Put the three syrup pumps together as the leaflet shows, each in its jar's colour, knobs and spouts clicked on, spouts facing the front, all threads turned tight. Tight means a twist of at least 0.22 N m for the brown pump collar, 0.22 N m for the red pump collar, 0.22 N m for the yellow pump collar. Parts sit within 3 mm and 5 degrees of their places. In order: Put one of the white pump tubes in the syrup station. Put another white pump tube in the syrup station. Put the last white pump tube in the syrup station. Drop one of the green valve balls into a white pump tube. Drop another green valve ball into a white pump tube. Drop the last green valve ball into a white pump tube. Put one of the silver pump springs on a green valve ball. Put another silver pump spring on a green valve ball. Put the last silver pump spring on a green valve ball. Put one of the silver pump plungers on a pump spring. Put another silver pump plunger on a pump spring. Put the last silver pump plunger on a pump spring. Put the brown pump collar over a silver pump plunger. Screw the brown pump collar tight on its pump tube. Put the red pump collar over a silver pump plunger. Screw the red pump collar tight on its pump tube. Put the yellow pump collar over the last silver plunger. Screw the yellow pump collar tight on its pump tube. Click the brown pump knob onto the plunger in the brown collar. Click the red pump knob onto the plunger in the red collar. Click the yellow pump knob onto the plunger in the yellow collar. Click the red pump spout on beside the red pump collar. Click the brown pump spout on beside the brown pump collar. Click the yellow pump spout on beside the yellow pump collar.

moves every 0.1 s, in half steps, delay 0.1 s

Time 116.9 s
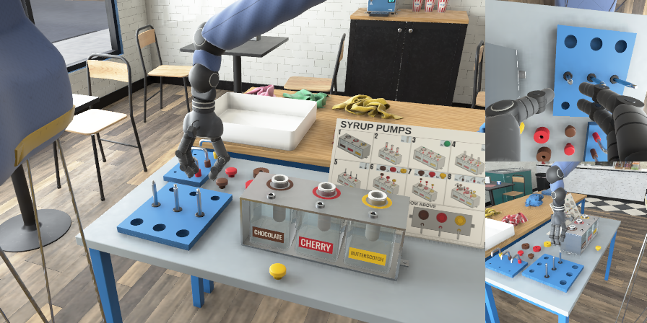C526 R471645526493600497408495538039t500469676i515530678m485530678e557505480

R494520498
hold
hold
hold
R498512500t500503500i500496500m500496500
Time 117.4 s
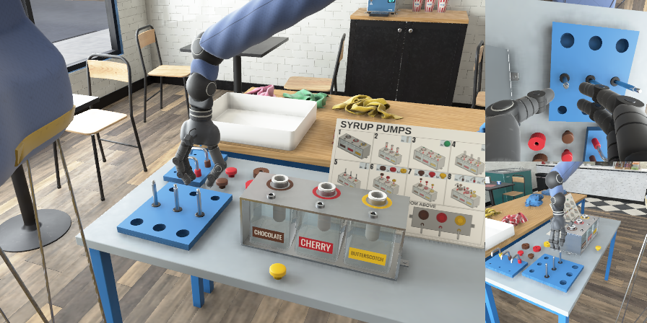C526 R470648526492600497408494539039t500469676i515530678m485530678e556508480

R498528500t500504500i500495500m500495500
R498538498
R498538496
R498530496t500510497i500492498m500493498
R498520498t500502500i500498500m500498500e496510502
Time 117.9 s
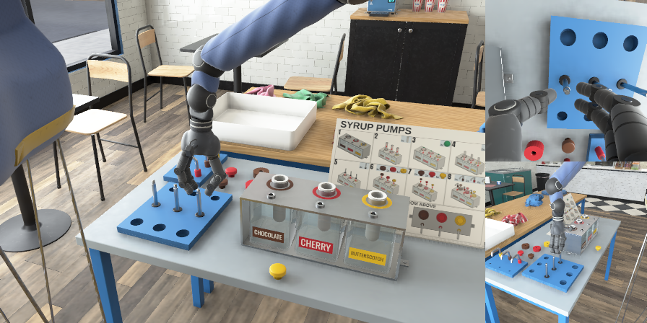C526 R470657526492600497408494539027t500475676i515524678m485524678e555513481

R498510498t500508498i500493498m500493498
Rt500496502i500503501m500503501
Rm500503501
hold
Rt500503501i500497501m500497501
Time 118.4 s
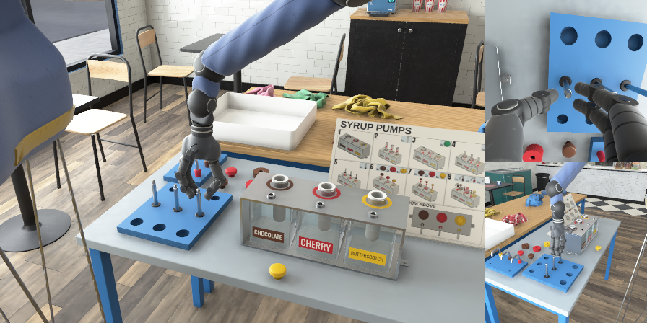C526 R470659526493600497408494538027t500475676i515524678m485524678e554514482

R498498500
R498500500t500505500i500495500m500495500
Rt500506500i500494500m500494500
Rt500506500i500494500m500494500
R498498498t500506500i500494500m500494500
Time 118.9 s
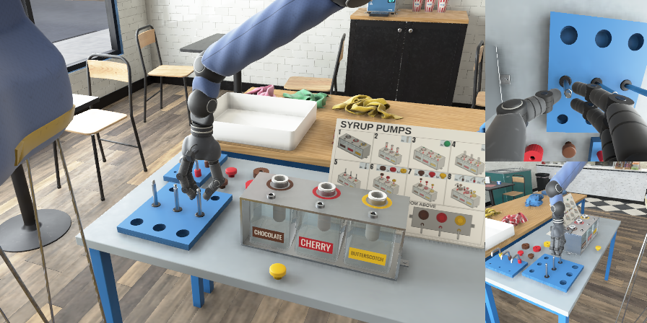C526 R471659526492600497408494538011t500483677i515517678m485517678e554514482

Rt500506500i500494500m500494500
Rt500506500i500494500m500494500
Rt500500499i500499500m500494500
Rt500503498i500496498m500498499
Rt500508496i500492496m500497497
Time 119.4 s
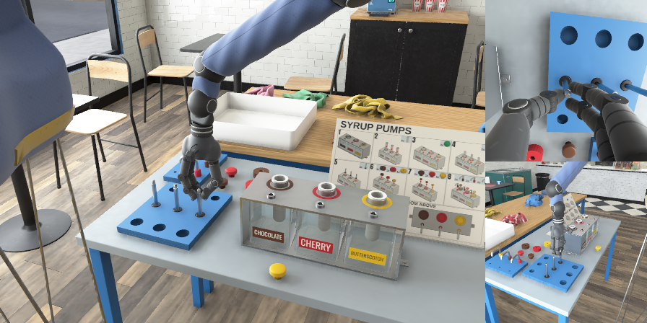C526 R471659526492600497408494539002t500486677i515514679m485509678e554514482

Rt500513495i500490496m500494497
Ri500489496m500494497
hold
Ri500487495
R498492498
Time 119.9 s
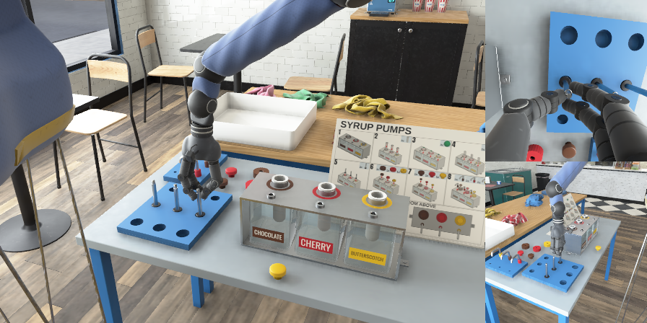C526 R471659526492600497408494538000t500489676i515514679m485504675e554514482

R498476498
R498454498
R506430496
R517412493e526446470
R535404487e532440453
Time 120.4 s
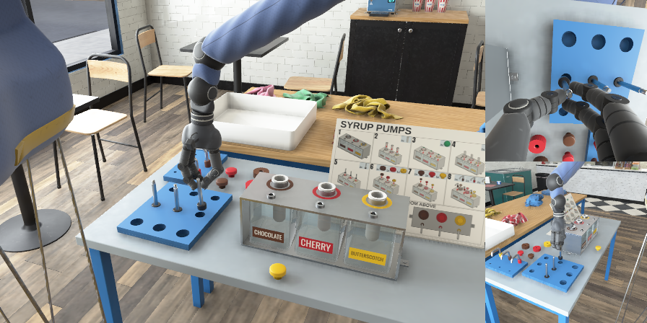C526 R473645526492600498408494539000t500489676i515514679m485504675e558506477

R553408480e539440435
R568416475e544448416
R580424472e541456407
R588434469e540460399
R590442469
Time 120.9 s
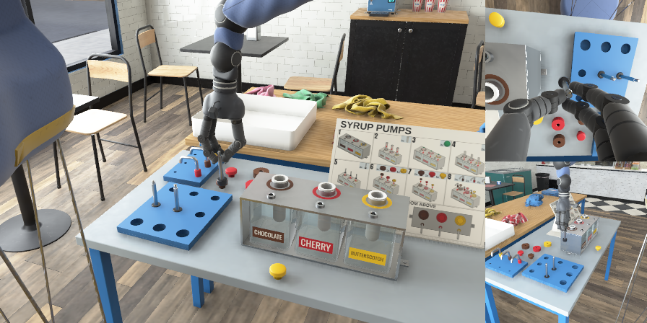C526 R492624519492600498408494538000t500489676i515514679m485504675e569492454

R592448467
R596452466
R596458466e520484398
R597462464e513486405
R597464464
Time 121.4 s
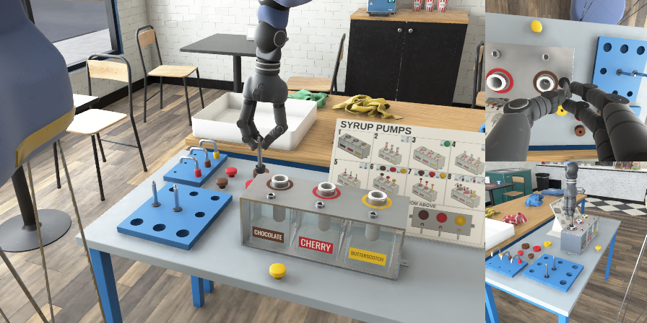C526 R518612510492600498408493538000t500489676i515514679m485504675e575487426

R599468464
R601468464
R601472464
R601474464
R601478464
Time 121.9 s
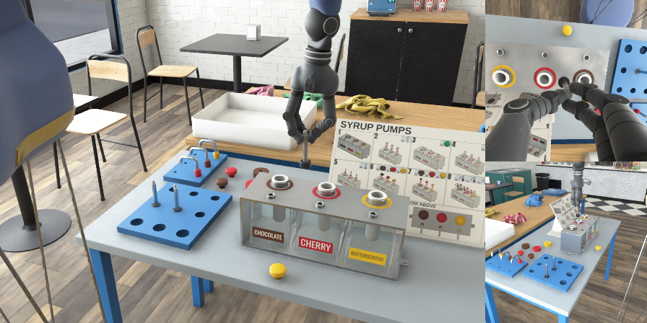C526 R547605500492600498408493538000t500489676i515514679m485504675e576489402

R601482464
R601488464t500508496i500486494
R601498464
R600510466
R584530469
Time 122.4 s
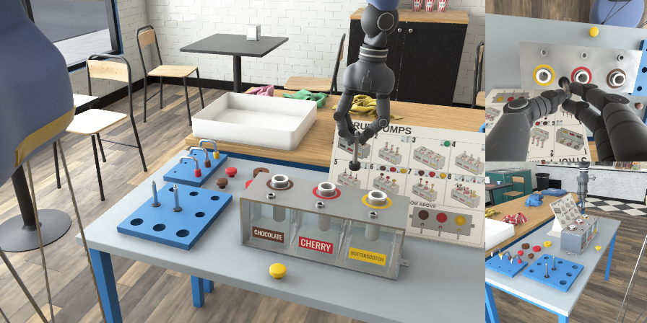C526 R575604491492600498408493538000t500489676i515514679m485504675e575491389

R564546475
R535550485
R512544495
R498524498
R496504498
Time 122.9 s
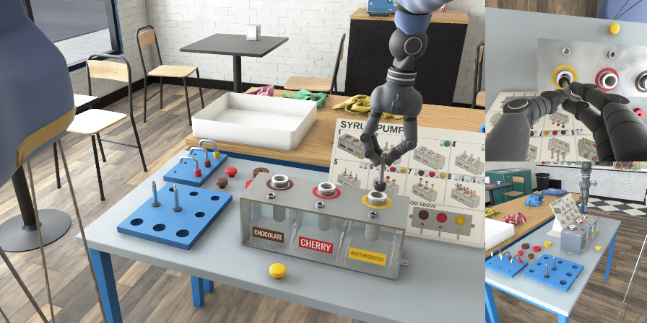C526 R585616487492600497408494538000t500489676i515514679m485504675e575492390

hold
hold
R498502500498500504500
R498508500496500506500
R498514500496500506500
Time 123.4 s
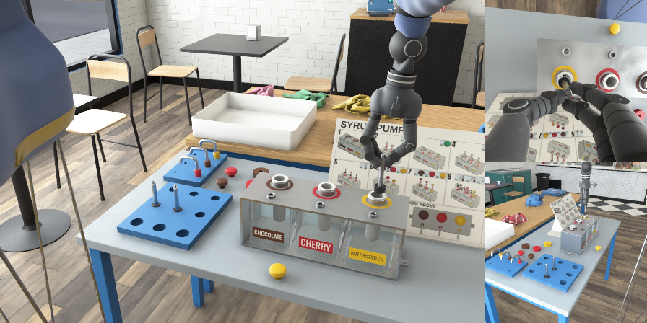C526 R585617487490599496408492538000t500489676i515514679m485504675e575492391

R496516500498500504500
R496516498498500502500
R498518496
R498526496
R496534498e504496524
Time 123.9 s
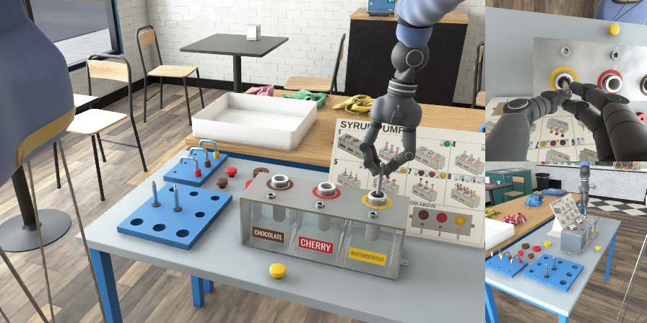C526 R585624487488599494408491539000t500489676i515514679m485504675e576493395

R496536498e504494524
R498528500502500500500
R498514498
hold
Rt500505499i500489496m500502501
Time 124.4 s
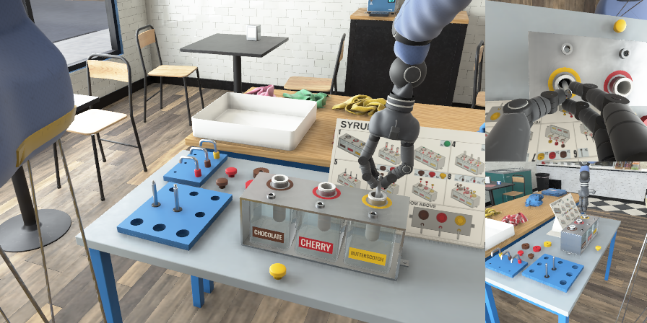C526 R585631487488599495408491539000t500489676i515514679m485504675e576492398

R498496498t500502500i500491497m500504502
Ri500493497m500503501
Rt500502499i500498499m500499500
R496496498t500500499i500501500m500498499
Rt500499499i500502500m500500499
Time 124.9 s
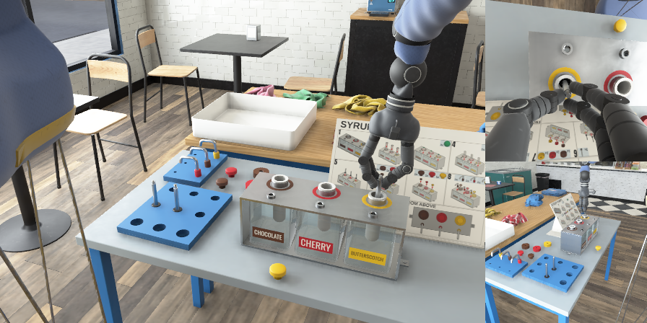C526 R585631487488599495408491539000t500488677i515515679m485505676e576492398

Rt500497499i500503499m500503499
Rt500496500i500504500m500505500
R498492498t500488500i500510499m500515502
R498472498i500508499m500515502
R496450498i500505499m500512502
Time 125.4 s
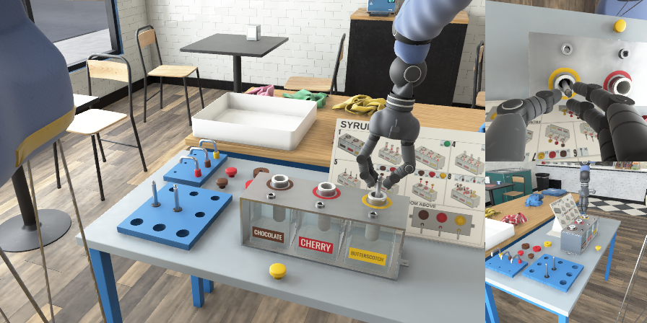C526 R585628487488599495408491539021t500477676i515523678m485517677e576492397

R484432503i500501500m500507501
R467428511
R439438519
R414454529
R400472534500500498500
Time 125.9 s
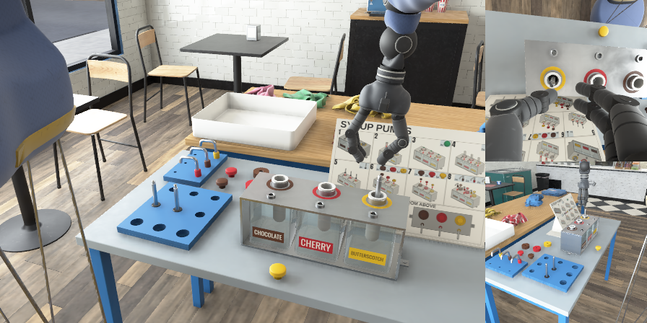C526 R573613491488599496408491539027t500474676i515525678m485524678e575491394

R395488536e505490538
R393498537e504488548
R395502536
R394506534500500500500
R394510532
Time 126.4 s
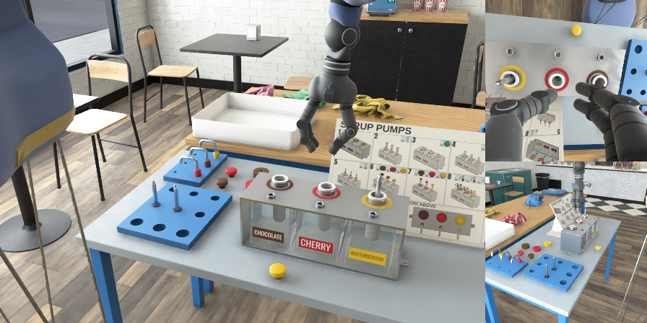C526 R545613501490599496408492539027t500474676i515525678m485524678e576489408

R394512534
R394514534e498498574
R394518534502500500500e492496583
R396518534
R398520532
